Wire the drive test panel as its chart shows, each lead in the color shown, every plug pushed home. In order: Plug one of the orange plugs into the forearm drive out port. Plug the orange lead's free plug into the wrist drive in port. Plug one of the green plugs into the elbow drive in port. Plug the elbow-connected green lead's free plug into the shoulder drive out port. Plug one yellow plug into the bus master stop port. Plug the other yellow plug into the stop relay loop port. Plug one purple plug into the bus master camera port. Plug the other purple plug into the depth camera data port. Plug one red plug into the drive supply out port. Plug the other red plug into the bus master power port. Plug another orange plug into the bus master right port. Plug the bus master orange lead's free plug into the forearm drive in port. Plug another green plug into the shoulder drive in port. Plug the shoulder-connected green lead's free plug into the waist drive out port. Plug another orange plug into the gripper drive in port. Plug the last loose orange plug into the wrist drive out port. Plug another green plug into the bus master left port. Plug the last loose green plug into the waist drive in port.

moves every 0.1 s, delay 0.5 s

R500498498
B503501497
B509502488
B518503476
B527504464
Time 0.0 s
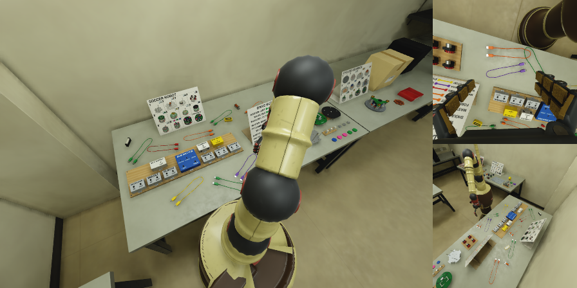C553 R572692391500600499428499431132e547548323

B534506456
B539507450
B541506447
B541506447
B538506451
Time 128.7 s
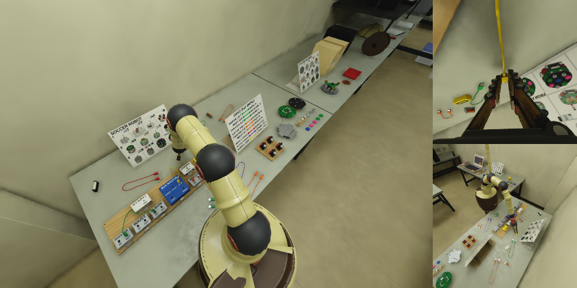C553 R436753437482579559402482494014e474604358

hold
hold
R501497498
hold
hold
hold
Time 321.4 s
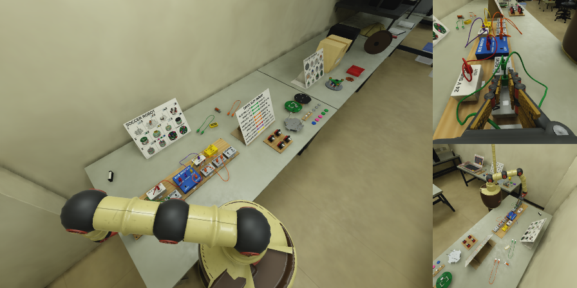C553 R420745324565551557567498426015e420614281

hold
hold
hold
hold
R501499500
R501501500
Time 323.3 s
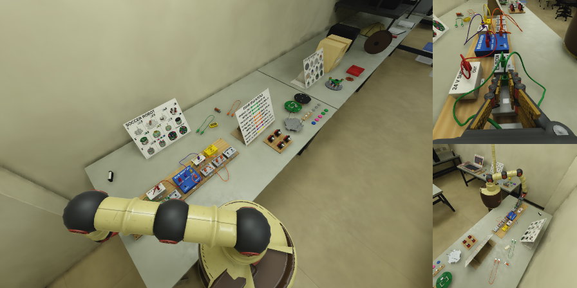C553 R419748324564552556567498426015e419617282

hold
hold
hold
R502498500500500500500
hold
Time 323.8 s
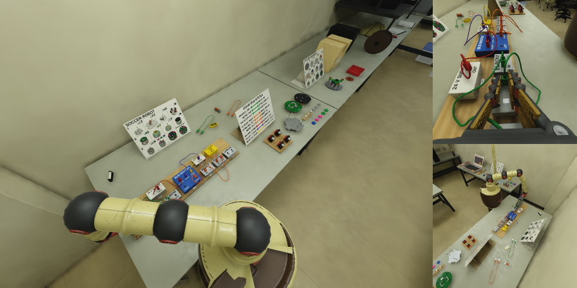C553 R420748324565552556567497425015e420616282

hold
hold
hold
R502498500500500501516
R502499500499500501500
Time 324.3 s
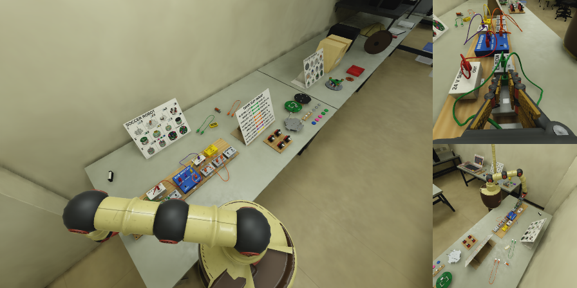C553 R420748323564552556567498426015e420616282

R502499500499500501500
hold
hold
hold
R497494497
R491486491
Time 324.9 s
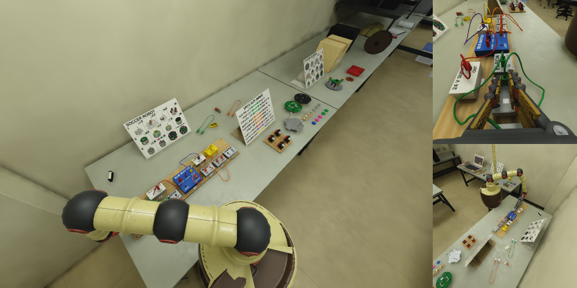C553 R420748323564553556567498426018e420615282

R483475486499500501500
R478464484498501503500
R477453489496501506500
R482443500493501508500
R488443517491502511500
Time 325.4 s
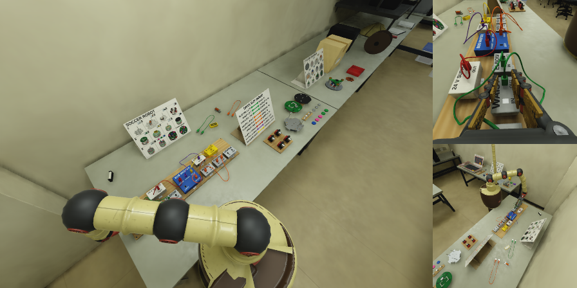C553 R419747323564553556567498426031e421614280

R491452535489502513500
R493467549488502514500
R492479557488502515500
R491488559488502516500
R490493559488502517500
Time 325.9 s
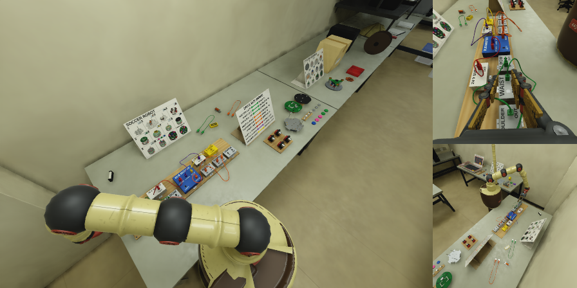C553 R409725319558563551566499425031e429589282

R490496559488501517500
R491498560488501517500
R491499561488501516500
R491501561488501516500
R491504559489501515500
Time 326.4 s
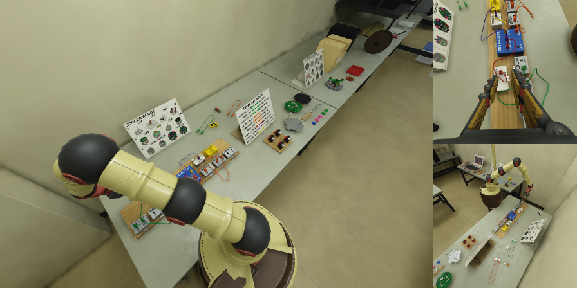C553 R403713345540586532564499423031e443572304

R492506555491501513500
R494509546494501510500
R495512536496501507500
R497512524497500505500
R498510515498500504500
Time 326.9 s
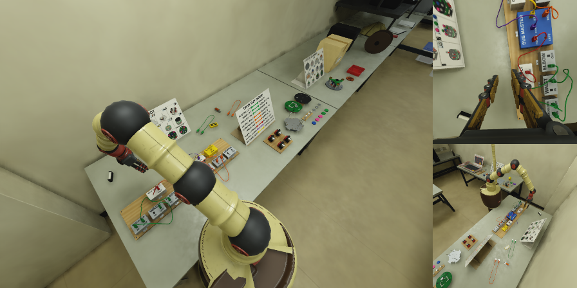C553 R397713376513599510562500421031e454575328

R500506508
hold
hold
hold
hold
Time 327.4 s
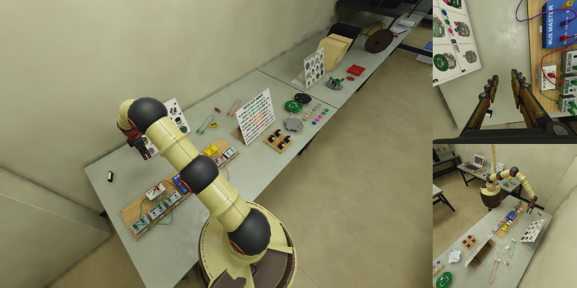C553 R394719396500600499561499420031e456585340

hold
B500497500
B500492500
B500487500
B500481500
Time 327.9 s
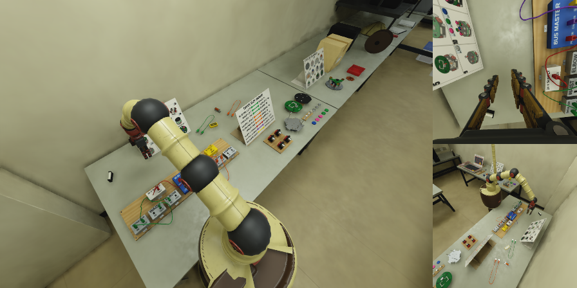C553 R393721397499600499560500420031e456586341

B500475500
B500469500
B500464500
B499459500
B499454500
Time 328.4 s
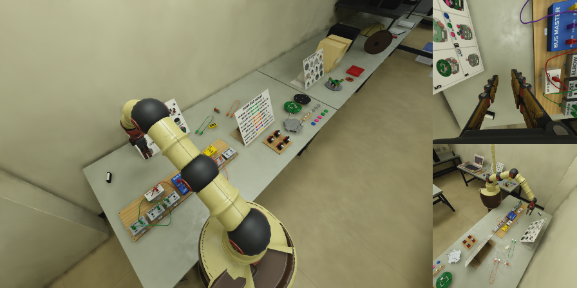C553 R394721398499600499560500420031e457586342

B500449500
B500445500
B500441500
B499437500
B499434501
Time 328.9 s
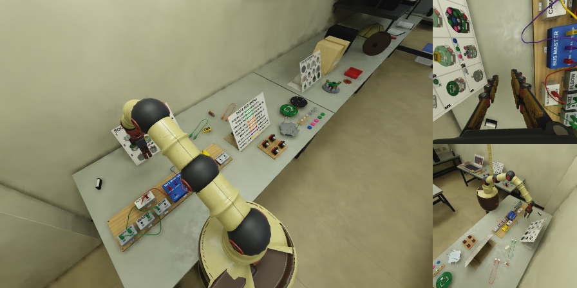C553 R394721398499600499560500420031e455586340

B500431501
B500429500
B499427500
B499425500
B500423500
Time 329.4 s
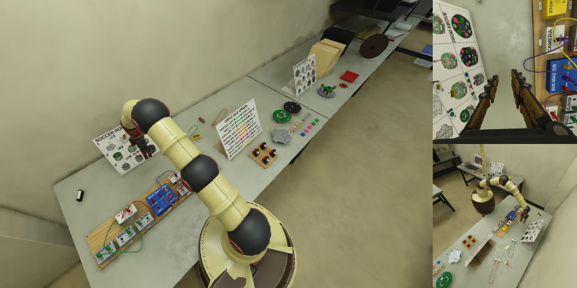C553 R394721397499600499560500420031e457586341

B500423500
B499423500
B499423500
B499423500
B499424500
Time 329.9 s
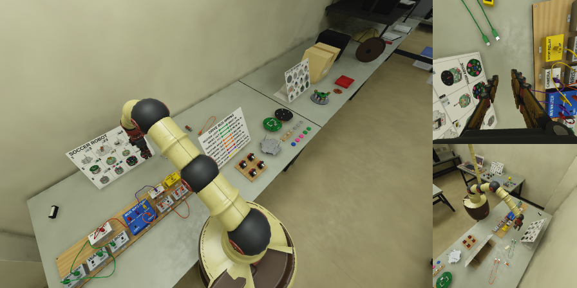C553 R393721397499600499560500420031e453586338

B500426500
B500428500
B499431500
B499433500
B500436500
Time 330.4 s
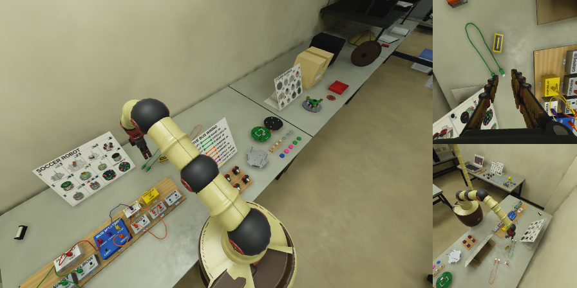C553 R393721397499600499560500420031e456586341

B500440501
B500444501
B499448500
B499452500
B500457500
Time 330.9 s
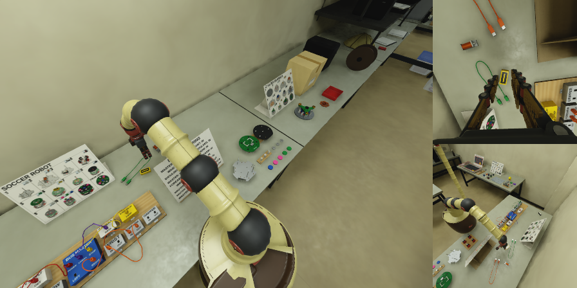C553 R393721397498600499560500420031e456586341

B500462500
B500468500
B500473500
B500479500
B500484500
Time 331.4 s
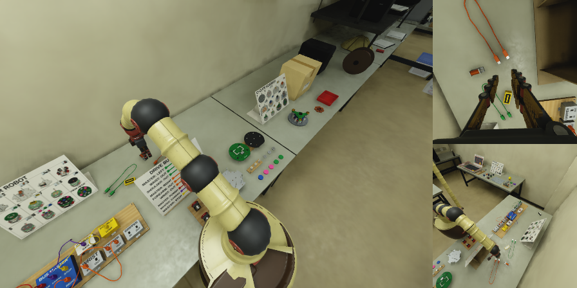C553 R393721397498600499560500420031e455586340

B500490500
hold
hold
hold
R501508500497500503500
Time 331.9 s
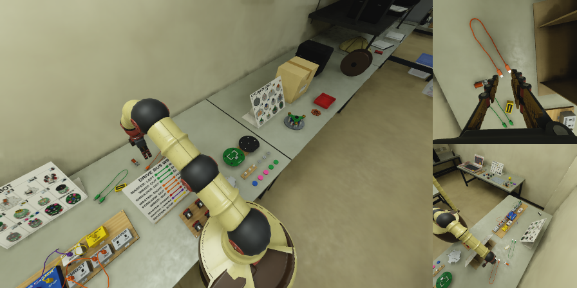C553 R393721397498600499560500420031e456586340

R502518502493501506500
R504527502488502510500
R503529502484502513500
R503531500481502515500
R501532499479502516500
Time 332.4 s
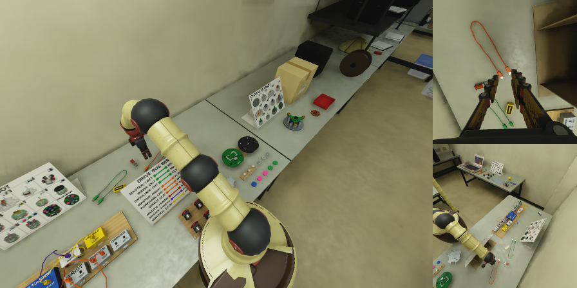C553 R393723398496600496560499420031e457587342

R501532498480502516500
R501532498482502515500
R501530499487501511500
R501529499492501507500
R501522499497501504500
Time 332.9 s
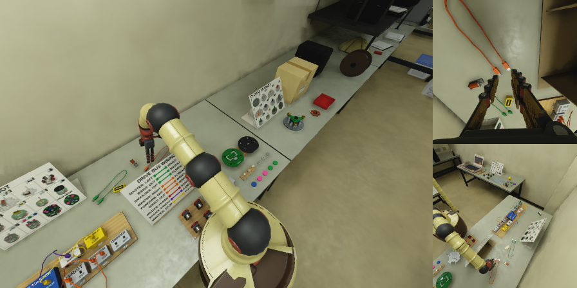C553 R393738397476592470559489420031e461605355

R501515498
R501506499
hold
R501499499
hold
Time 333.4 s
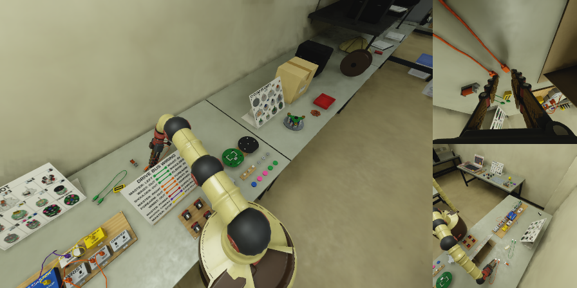C553 R393754397462579453559482422031e466629363

hold
hold
hold
R501497498
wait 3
R501499499
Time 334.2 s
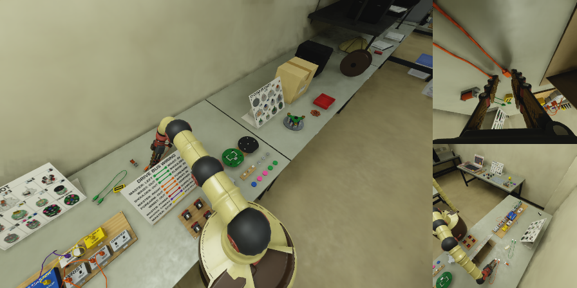C553 R393756397461579453559483421031e466631364

R501501498
R501503497
R500504496
R500504496500500501500
R500504497
R501504497499501501500
